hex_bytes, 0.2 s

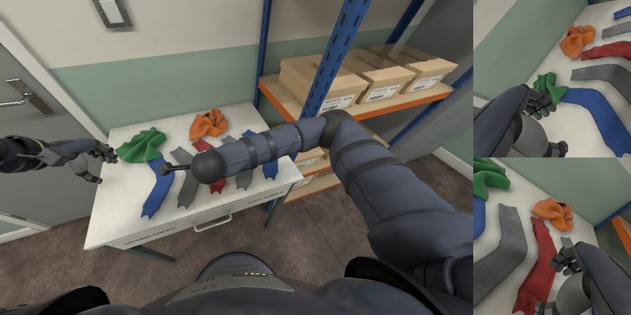R -87 465 303, -1 100 5, -9 -5 99, 58, tips 15 10 124, 21 83 126, 4 83 125, -13 84 122, -28 86 109. L -365 364 244, 0 100 0, -7 0 -100, 50, tips 15 -14 125, 21 -79 126, 3 -79 125, -13 -80 122, -28 -82 109. Base. Head -5 52. Camera 1357, 0 79 62, 100 0 0

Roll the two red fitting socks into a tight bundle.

80E74A9167F87E686F66B8008008008008008008008008008008008008008008008008008008008008007AA800800800800800800800800800800800800800800800800800800800800
